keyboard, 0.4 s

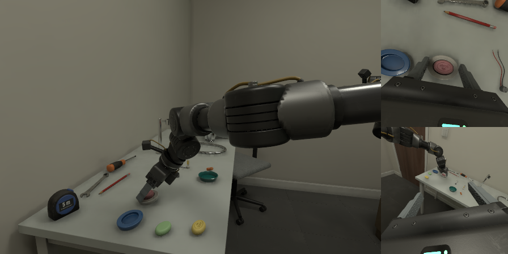R 461 80 744, -95 23 -20, -29 -44 85, 110. L -131 339 639, -56 81 18, 30 0 95, 74. Camera 370, 0 21 98, 100 -1 0

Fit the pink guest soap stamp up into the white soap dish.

L> d7 r35 s3
